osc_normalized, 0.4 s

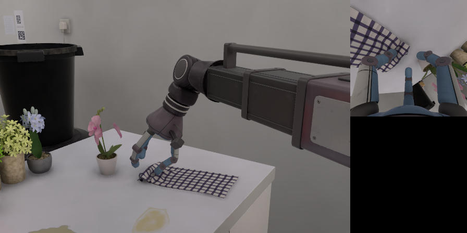R 703 292 1027, 17 44 -88, 32 82 47, 47, tips 0 -38 149, 25 14 147, -24 14 147. Camera -77 369 1367, 94 -18 -28, -19 -98 0

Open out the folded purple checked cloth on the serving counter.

[-0.002, 0.002, 0.262, 0.021, -0.008, 0.002, 0.42, 0.000, 0.075, -0.013, 0.000, 0.000, 0.000, 0.000, 0.000, 0.000]
